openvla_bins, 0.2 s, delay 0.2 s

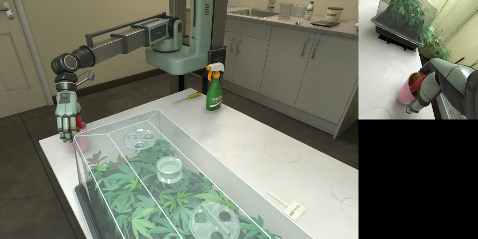R -366 37 843, 0 85 53, 16 52 -84, 87, tips 15 -4 124, 21 98 125, 4 98 125, -12 99 122. Camera 566, 0 -85 -53

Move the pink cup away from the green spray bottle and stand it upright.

128 128 128 128 128 128 158 128 134 128 128 123 128 128 122 128 128 122 128
